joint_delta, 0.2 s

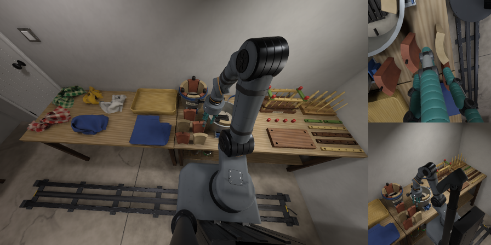R joints 6 -18 13 141 1 29 59, 448 54 241, 1 7 -100, -88 -48 -4, 49. Torso joints 820. Base. Camera 10 173 900, 54 3 -84, 6 -100 0

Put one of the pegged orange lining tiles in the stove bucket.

R499458518488493500384500 B500500500
